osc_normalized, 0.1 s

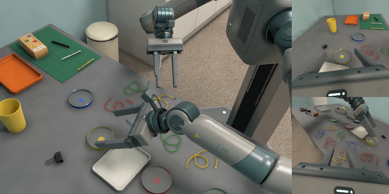R 429 141 81, 7 81 -58, 100 -9 -1, 50. L 649 312 85, 72 -40 -56, -48 -88 1, 118. Camera 653 842 780, -14 -67 -73, -98 17 4

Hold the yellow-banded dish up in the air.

[0.000, 0.000, 0.000, 0.000, 0.000, 0.000, 0.22, 0.002, -0.001, -0.002, 0.000, 0.000, 0.000, -0.84]
